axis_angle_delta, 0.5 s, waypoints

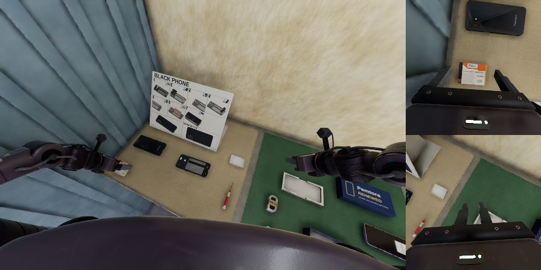R 404 -315 1008, 48 13 -87, 25 -97 0, 25. L 375 415 898, 35 -11 -93, -28 -96 0, 102. Base. Head 5 54. Camera 126 7 1511, 58 5 -81, 9 -100 0

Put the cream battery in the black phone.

right position: 0.0 0.0 0.0; rotation: 0.99 0.15 0.06 0.1
left position: -0.4 0.2 -3.2; rotation: 0.04 -0.65 -0.76 0.6; gripper: 8.9
base: 0.0 0.0 0.0
head: 0.1 0.0
